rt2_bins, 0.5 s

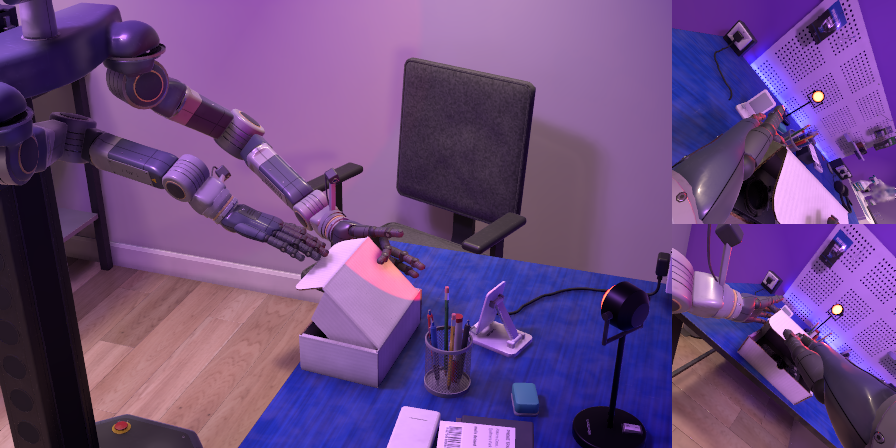R 451 52 889, 22 4 -97, 96 16 22, 30, tips 56 104 74, 26 143 97, 4 153 102, -18 145 98, -40 123 85. L 615 114 898, 32 -95 0, -93 -32 15, 0, tips 55 -104 74, 19 -72 126, 4 -153 102, -18 -145 97, -40 -119 89. Base. Camera 1122 -1299 1722, -33 83 -45, 93 36 -2

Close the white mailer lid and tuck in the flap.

0 122 125 108 129 129 137 176 128 128 128 128 128 128 128 128 128 128 128 128 128 128 128 120 127 127 128 128 137 254 128 128 128 128 131 127 128 128 128 128 128 128 128 128 128 128 128 128
